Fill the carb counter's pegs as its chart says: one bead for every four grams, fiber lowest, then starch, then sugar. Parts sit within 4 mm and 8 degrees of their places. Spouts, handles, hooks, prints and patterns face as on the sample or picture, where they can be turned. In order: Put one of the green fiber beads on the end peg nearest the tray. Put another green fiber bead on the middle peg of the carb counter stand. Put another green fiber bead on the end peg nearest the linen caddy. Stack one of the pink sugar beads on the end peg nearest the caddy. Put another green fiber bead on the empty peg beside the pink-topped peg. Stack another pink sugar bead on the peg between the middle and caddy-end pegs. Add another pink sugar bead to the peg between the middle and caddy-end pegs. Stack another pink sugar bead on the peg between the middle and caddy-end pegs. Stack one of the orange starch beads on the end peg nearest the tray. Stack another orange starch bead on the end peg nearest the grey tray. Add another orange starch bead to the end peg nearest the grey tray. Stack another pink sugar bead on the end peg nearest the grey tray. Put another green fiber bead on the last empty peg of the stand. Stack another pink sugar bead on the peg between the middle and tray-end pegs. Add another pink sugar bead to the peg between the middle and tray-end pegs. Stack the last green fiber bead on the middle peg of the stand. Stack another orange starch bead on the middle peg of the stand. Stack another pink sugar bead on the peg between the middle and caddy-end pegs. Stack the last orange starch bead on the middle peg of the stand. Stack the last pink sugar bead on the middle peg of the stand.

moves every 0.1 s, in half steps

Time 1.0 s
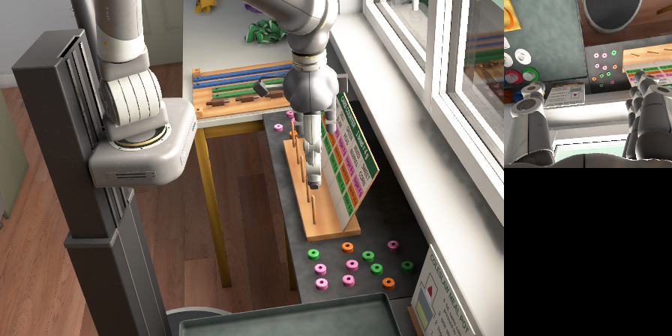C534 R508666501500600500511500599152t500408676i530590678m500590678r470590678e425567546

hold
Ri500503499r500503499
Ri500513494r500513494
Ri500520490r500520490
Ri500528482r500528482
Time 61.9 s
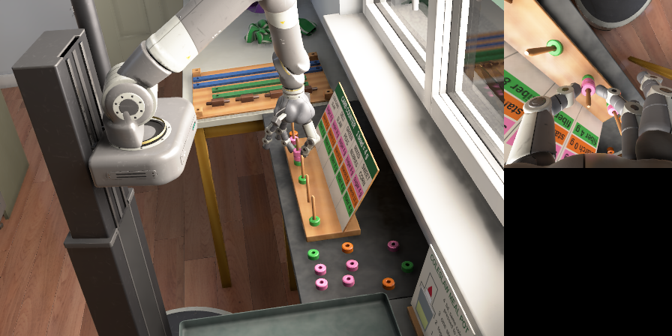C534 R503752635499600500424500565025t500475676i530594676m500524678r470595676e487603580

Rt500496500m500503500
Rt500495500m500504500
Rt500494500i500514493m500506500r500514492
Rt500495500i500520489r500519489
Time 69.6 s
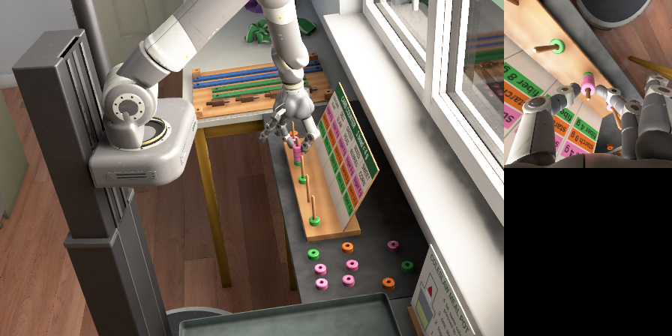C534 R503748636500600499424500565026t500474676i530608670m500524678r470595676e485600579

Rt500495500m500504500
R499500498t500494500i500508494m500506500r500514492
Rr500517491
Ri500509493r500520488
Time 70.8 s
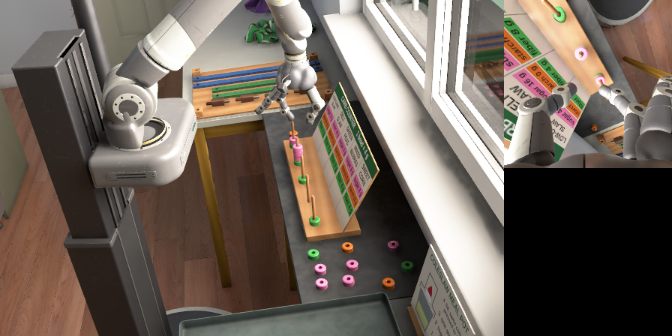C534 R506733652500600500414500550040t500468676i530622660m500530678r470625656e483598580

R498502594500468500500
R490530590500466500500
R487550580499468498500e524560562
R484566569501472498500
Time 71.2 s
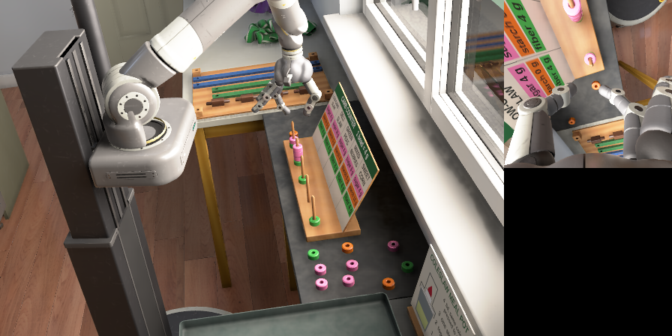C534 R504740671500600499404500527040t500467676i530622660m500530678r470625656e487609594

R484572561502476499500
R486574552502484499500
R489566541
R494548524
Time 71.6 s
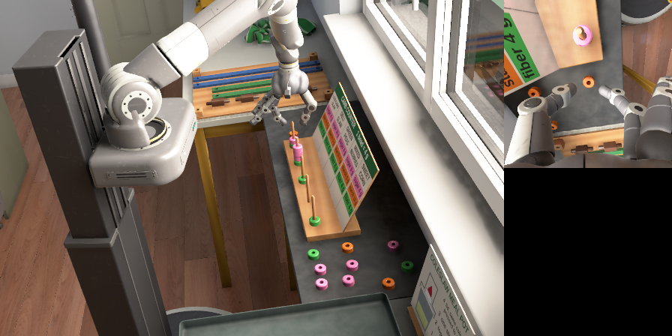C534 R501755682500600499402500518040t500467676i530622660m500530678r470625656e490622606

R497528511
R499512502
R500504500
hold
hold
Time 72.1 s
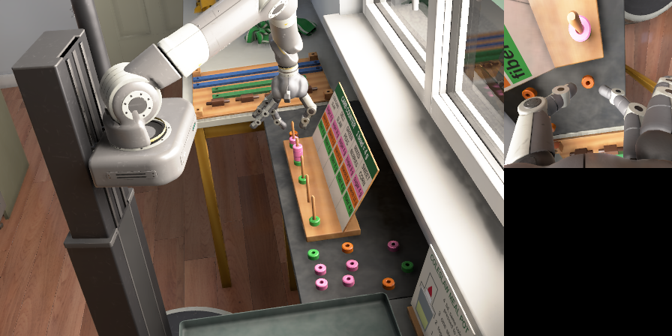C534 R501758682500600500402500518040t500467676i530622660m500530678r470625656e490625608

R500502500
R500512500
R498524501
R498528501
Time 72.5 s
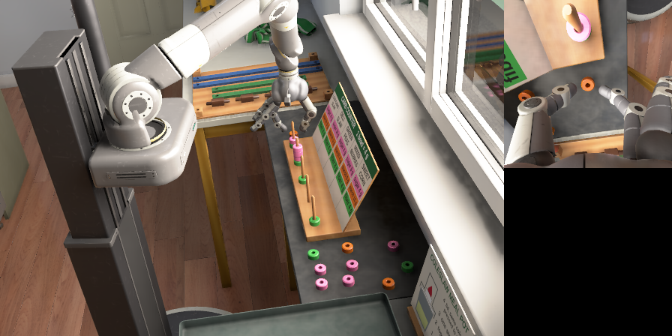C534 R501762683500600500402500518040t500467676i530622660m500530678r470625656e490627609

R500526500t500504500i500503497m500495500
R500520500t500510500
R500512500m500495500
Rt500505500m500495500
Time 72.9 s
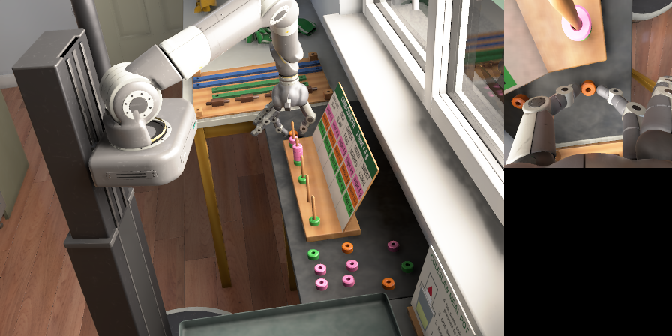C534 R501766683500600500402500518027t500475676i530621661m500526678r470625656e491630610

Rt500504500m500495500
R500500500t500501500m500499500
Rt500504499i500503498m500495498r500498502
Rt500506498i500498501m500491497r500493506
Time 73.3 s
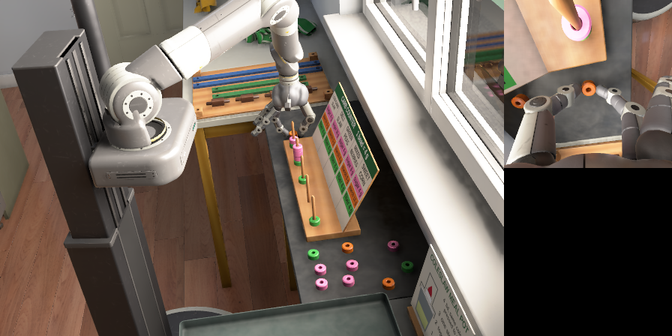C534 R501766683500600500402500518025t500476676i530622660m500524678r470624657e491630610

Ri500494505r500493506
Rt500506498i500492506r500492506
R499488498i500492506r500492506
R501472498i500492506r500492506
